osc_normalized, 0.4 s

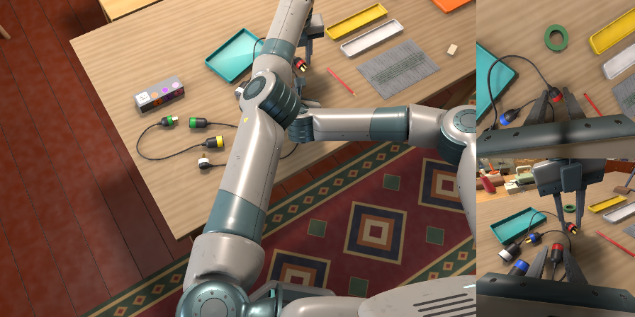R 728 166 28, 78 17 -61, 9 -98 -16, 39. L 846 136 22, 6 -15 -99, 26 -95 16, 39. Camera 47 197 1007, 41 7 -91, 16 -99 0

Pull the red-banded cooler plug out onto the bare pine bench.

[-0.215, -0.093, 0.422, 0.003, 0.000, -0.002, 0.21, -0.074, 0.091, 0.448, 0.004, 0.000, 0.000, 0.20]
